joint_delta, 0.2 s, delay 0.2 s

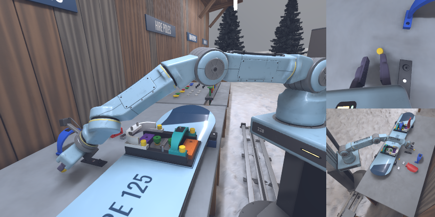R joints 0 76 -8 44 -38 20 -133, 895 -86 37, 69 -28 -67, -38 -92 -2, 27. Torso joints 569. Base. Camera 715 425 325, -25 -92 -30, -96 28 -7

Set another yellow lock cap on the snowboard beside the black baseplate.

R528575549356494574413500 B500500500
